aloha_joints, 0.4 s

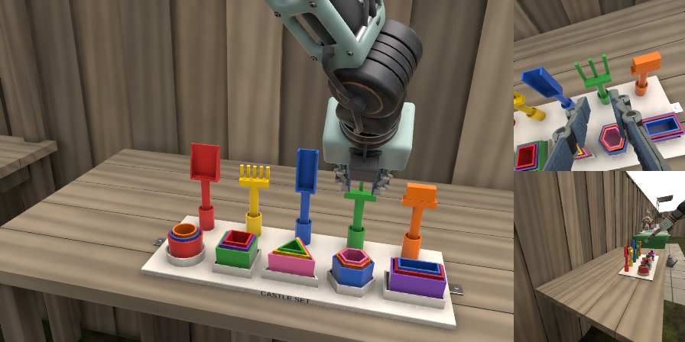R joints 67 28 13 108 63 35 -108, 487 -388 934, 71 1 -71, 0 -100 -1, 32. Torso joints 277. Base. Camera -133 -392 1202, 89 24 -39, 26 -97 1
[1.162, 0.488, 0.219, 1.880, 1.107, 0.610, -1.881, 0.23, 0.277, 0.000, 0.000, 0.000]

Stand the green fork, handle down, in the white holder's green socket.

[1.194, 0.313, 0.151, 1.876, 0.974, 0.794, -1.721, 0.65, 0.277, 0.000, 0.000, 0.000]
